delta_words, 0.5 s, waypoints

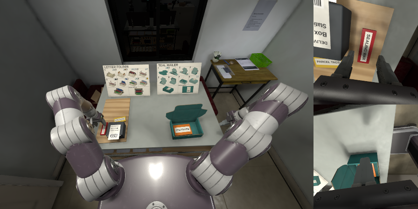R 451 702 365, -30 95 13, 6 15 -99, 0. L -430 780 404, 1 100 0, -100 1 -6, 53. Base. Camera 871, 0 80 61, 100 0 0

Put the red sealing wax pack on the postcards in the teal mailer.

R right 0 L right 1 down 68 away 1 tipaway 0 B500500500
